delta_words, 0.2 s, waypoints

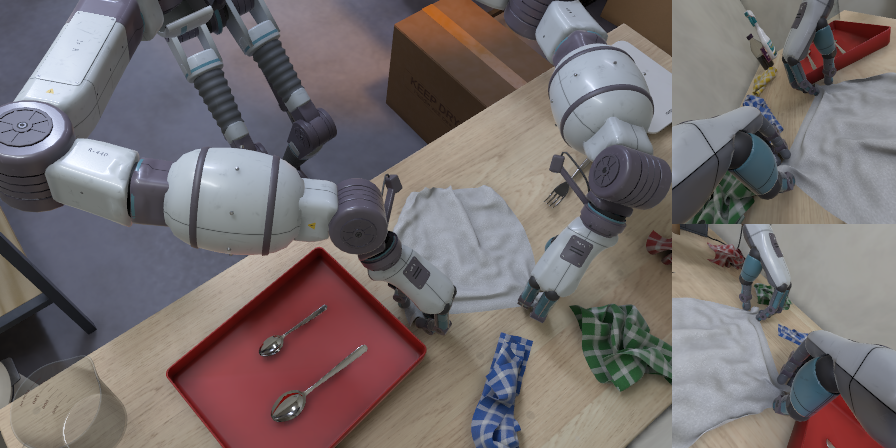R 135 919 368, 0 100 0, 82 0 -58, 21, tips 21 35 154, 29 76 155, 6 77 155. L 342 920 396, 0 100 0, 56 0 83, 21, tips 21 -35 153, 30 -78 155, 6 -75 155. Base. Camera 1790, 0 87 50, 100 0 0

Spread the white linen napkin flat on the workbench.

R down 5 near 2 tipaway 0 close 14t500509499i500494500m500494500 L right 1 down 6 near 1 tipaway 0 close 10t500495500i500506500m500506500 B500500500
